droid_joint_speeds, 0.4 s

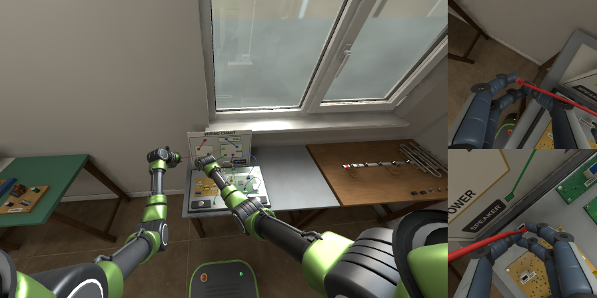R joints -28 32 53 5 -41 143, 689 63 832, 29 -19 -94, -57 -82 0, 0, tips 0 -9 143, 12 13 147, -12 -5 141. L joints 6 21 82 27 -72 98, 696 273 894, 33 25 -91, 44 -89 -9, 0, tips 0 7 142, 12 -15 148, -12 4 141. Torso joints 664. Base. Camera 114 -5 1668, 67 -5 -74, -7 -100 0

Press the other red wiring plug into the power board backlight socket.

[0.01, 0.03, -0.08, 0.02, 0.05, -0.03, 1.00, 0.000, 0.000, 0.000, 0.000, 0.000, 0.000, 0.000, 0.000, 0.000, 0.00, 0.00, -0.01, 0.00, 0.00, 0.00, 1.00, 0.000, 0.000, 0.000, 0.000, 0.000, 0.000, 0.000, 0.000, 0.000, 0.000, 0.000, 0.000, 0.000]
